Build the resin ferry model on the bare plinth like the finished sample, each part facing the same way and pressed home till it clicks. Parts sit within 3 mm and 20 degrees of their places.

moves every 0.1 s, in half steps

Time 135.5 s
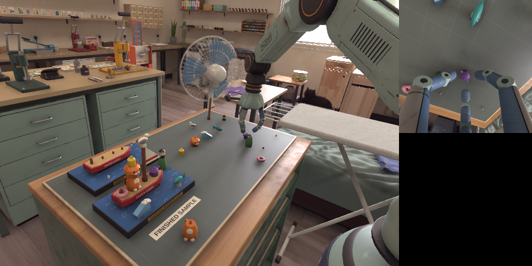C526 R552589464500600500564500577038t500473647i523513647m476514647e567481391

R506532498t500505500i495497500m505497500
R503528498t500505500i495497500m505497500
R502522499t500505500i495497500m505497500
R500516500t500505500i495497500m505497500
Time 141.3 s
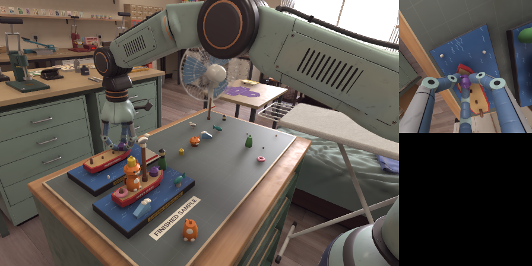C526 R444584408498600502503502400015t500484645i513508645m486508645e515497361

R500516500
R500518500
R500522500
R500526500
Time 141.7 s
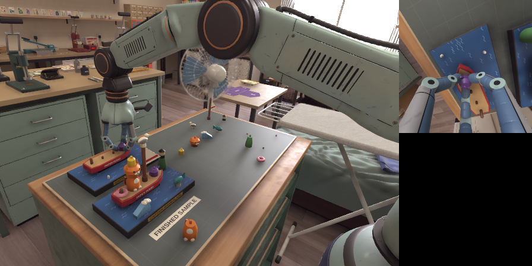C526 R444584409497600503503503400014t500484645i513507645m487508645e515497361

R502528499i471483478m529483478
R498502501
hold
R498504501500500500500
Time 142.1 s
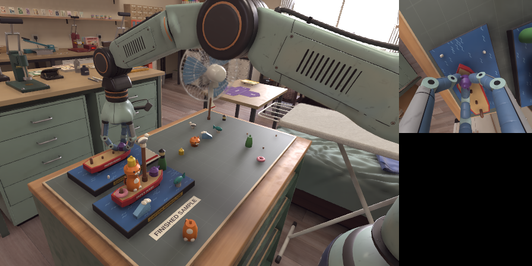C526 R444584408498600502504502400015t500484645i513507645m487508645e515498361

hold
hold
hold
R500500500
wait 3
Rt500518491i477486484m523487485
Rt500506497i491495496m509495496
Rt500499500i501500500m499500500
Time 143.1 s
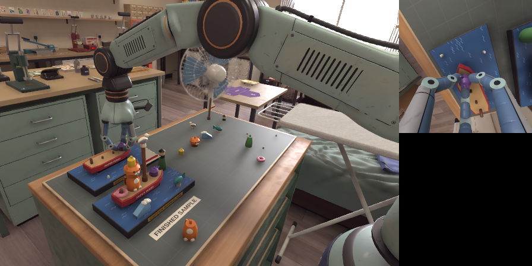C526 R444584408498600502504502400016t500483646i514508646m486508646e515497361

Rt500497500i502501500m498501500
Rt500496500i504502500m497502500
Rt500494500i507504500m495504500
Rm495504500
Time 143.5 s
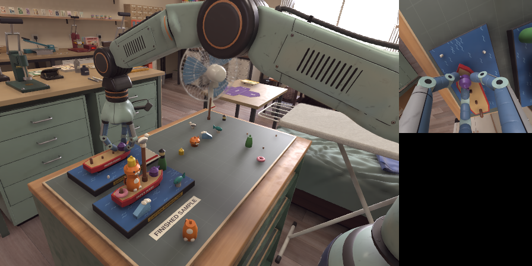C526 R444584409498600502503502400025t500478646i517510646m482510646e515497361

Rt500497501i506504501
Ri504503501m498501501
Ri501501501
hold
